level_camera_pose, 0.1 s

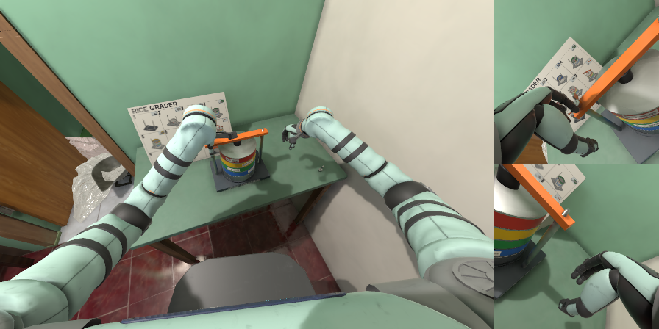R 170 486 486, -2 100 0, -31 -1 95, 35, tips 12 16 104, 18 64 105, 4 64 105. L -129 422 398, 0 100 0, 33 0 -95, 32, tips 13 -9 105, 14 -71 105, 5 -36 62. Base. Head -5 49. Camera 672, 0 79 61, 100 0 0
R543621371498600500469499595035t500500500i500500500m500500500 L468605350500600500533500405032t500500500i500500500m500500500 B500500500 E500500

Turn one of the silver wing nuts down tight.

R542621371498600500469500595035 L463606352500600499535499406030i499504500m500500499
